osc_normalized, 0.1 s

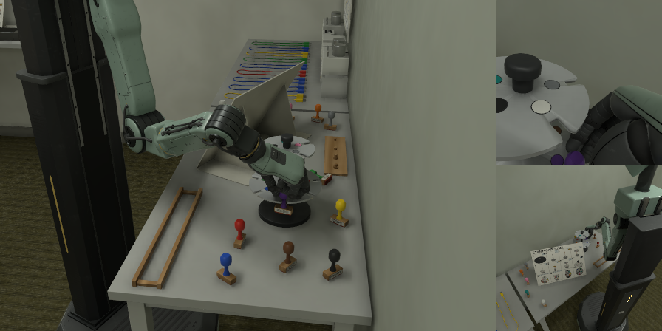R 559 27 116, -14 31 -94, 91 42 1, 16, tips 19 37 148, 31 73 150, 8 72 150, -13 52 67. Base. Camera 1007 -879 728, -46 75 -47, 86 52 0

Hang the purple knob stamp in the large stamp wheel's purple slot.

[-0.046, -0.011, 0.000, 0.001, -0.001, -0.155, 0.97, 0.000, 0.000, 0.000, 0.000, 0.000, 0.000, 0.000, 0.000, 0.000, 0.000, 0.000, 0.000, 0.000, 0.000, 0.000]
